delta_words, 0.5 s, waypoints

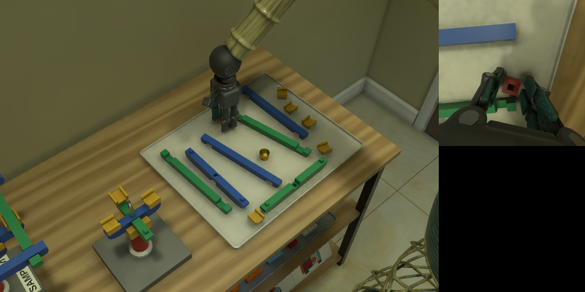R 11 1115 1014, -1 100 0, -51 0 86, 44. Base. Camera 1147, 0 78 63, 100 0 0

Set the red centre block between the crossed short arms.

R right 1 down 1 tipaway 0 close 23 B500500500
